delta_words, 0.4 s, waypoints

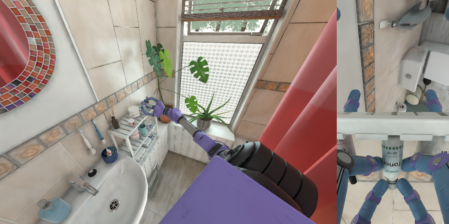R -196 474 774, -92 -11 38, -20 -70 -69, 33, tips 0 -31 177, 29 1 177, 1 21 173, -25 1 175. L -497 217 -98, -39 90 20, 84 26 48, 195, tips 0 110 179, 110 0 179, 0 -110 179, -110 0 179. Head -43 35. Camera 971, 0 58 81, 100 0 0

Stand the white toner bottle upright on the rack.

R down 8 close 16t501506497i490494495m499500500r500501500 L right 0
